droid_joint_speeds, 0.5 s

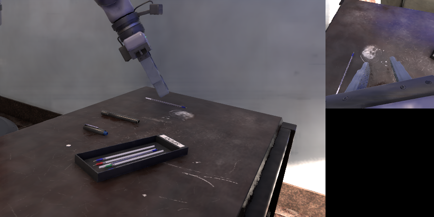R joints -16 84 81 7 -24 -6, 615 172 65, 55 16 -82, 43 -90 11, 50. Torso joints 6. Camera 932 -522 259, -39 87 -30, 89 44 11

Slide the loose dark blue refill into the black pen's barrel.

[-0.35, 0.00, -0.15, 1.33, 0.25, -0.67, 0.54, 0.000]
